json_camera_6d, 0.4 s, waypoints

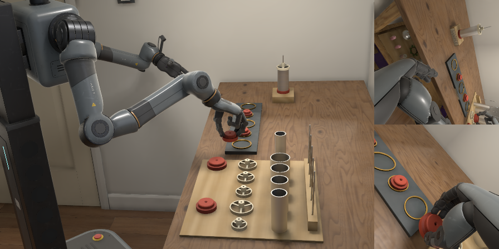R 145 23 1708, 7 91 40, 98 -14 13, 35, tips 17 19 123, 26 70 124, 6 73 125, -14 42 56. L -33 -229 2189, 27 35 -90, -76 -50 -42, 96, tips 17 13 122, 29 -106 123, 6 -107 125, -18 -107 121. Base. Camera 821, -8 -91 -41
{"right": {"position": [0.145, 0.023, 1.708], "rotation": [-0.173, -0.387, 0.906, 0.982, -0.135, 0.130], "gripper": 0.035, "thumb": [0.017, 0.019, 0.123], "index": [0.026, 0.070, 0.124], "middle": [0.006, 0.073, 0.125], "ring": [-0.014, 0.042, 0.056]}, "left": {"position": [-0.033, -0.229, 2.189], "rotation": [0.594, -0.794, -0.128, -0.757, -0.498, -0.424], "gripper": 0.096, "thumb": [0.017, 0.013, 0.122], "index": [0.029, -0.106, 0.123], "middle": [0.006, -0.107, 0.125], "ring": [-0.018, -0.107, 0.121]}, "base": [0.000, 0.000, 0.000]}

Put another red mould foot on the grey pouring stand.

{"right": {"position": [0.171, -0.018, 1.797], "rotation": [-0.244, -0.378, 0.893, 0.967, -0.168, 0.193], "gripper": 0.021, "thumb": [0.018, 0.030, 0.122], "index": [0.026, 0.066, 0.123], "middle": [0.006, 0.065, 0.123], "ring": [-0.013, 0.042, 0.057]}, "left": {"position": [-0.033, -0.229, 2.189], "rotation": [0.594, -0.794, -0.127, -0.757, -0.498, -0.423], "gripper": 0.096, "thumb": [0.017, 0.013, 0.122], "index": [0.029, -0.106, 0.123], "middle": [0.006, -0.107, 0.125], "ring": [-0.018, -0.107, 0.121]}, "base": [0.000, 0.000, 0.000]}
